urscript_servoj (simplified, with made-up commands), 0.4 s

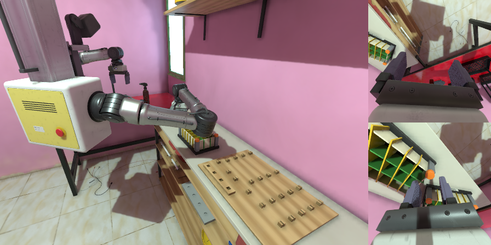R joints 45 71 -38 119 82 -104 39, 415 -400 138, 1 0 -100, -3 100 0, 42. L joints 113 19 -87 99 113 -97 82, 448 12 336, 0 0 -100, 0 100 0, 94. Torso joints 218. Base. Camera -544 -677 557, 88 23 -41, 25 -97 -1
right: servoj([0.7832, 1.2460, -0.6561, 2.0843, 1.4354, -1.8114, 0.6835])
right: rq_move(142)
left: servoj([1.9637, 0.3318, -1.5103, 1.7280, 1.9707, -1.6922, 1.4323])
left: rq_move(0)
set_torso([0.218])
set_base([0.000, 0.000, 0.0000])

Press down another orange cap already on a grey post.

right: servoj([0.7699, 1.2472, -0.6595, 2.0815, 1.4332, -1.7973, 0.6799])
set_base([0.000, 0.000, 0.0001])
